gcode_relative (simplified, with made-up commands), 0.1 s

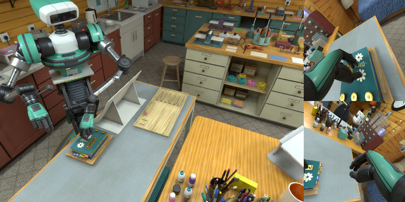R 552 -234 277, 25 3 -97, 95 17 25, 4, tips 15 37 124, 23 56 126, 6 56 126, -10 40 66, -21 39 60. L 499 -72 91, 6 -5 -100, -80 60 -8, 18, tips 19 -31 125, 24 -64 125, 6 -64 125, -10 -40 66, -21 -39 60. Base. Camera 1383 -159 977, -67 41 -61, 52 86 1

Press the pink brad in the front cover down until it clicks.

T2 G91 G1 X-5.1 Y3.1 Z-0.6 A1.5 B1.6 C-0.1 S18.8
T2 M100 (thumb) -1.9 0.4 0.2
